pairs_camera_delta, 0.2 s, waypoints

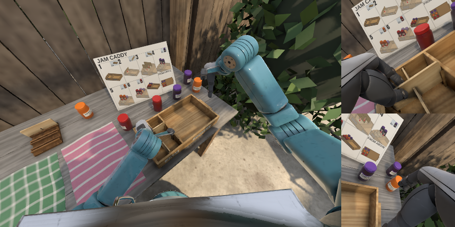R 160 -125 549, 0 60 80, -8 -80 60, 96, tips 15 -12 123, 21 106 124, 4 106 125. L -101 92 584, 11 42 90, 61 68 -40, 0, tips 16 -40 124, 22 -52 125, 1 -52 125. Base. Camera 1396, 0 -60 -80

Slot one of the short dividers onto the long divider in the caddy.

L: position x=+0 y=+7 z=+9 rotation rx=+0.0 ry=-0.1 rz=-0.1 thumb thumb_x=+4 thumb_y=-31 thumb_z=-16 index index_x=-3 index_y=+20 index_z=-11 middle middle_x=+4 middle_y=+13 middle_z=-7 | base forward=+0 left=+0 turn_left=+0.0
